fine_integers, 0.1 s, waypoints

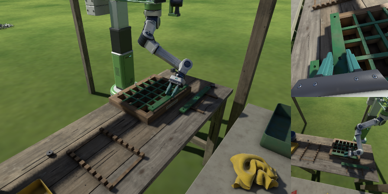R 827 -453 93, -2 -76 -65, -100 3 0, 38. Base. Camera 1410 -1368 748, -56 64 -53, 76 64 -2
82719,-45336,9295,16817,-17358,7741,3771,0,0,0

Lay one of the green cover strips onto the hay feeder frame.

82734,-45335,9086,16811,-17354,7750,0,-3,57,1
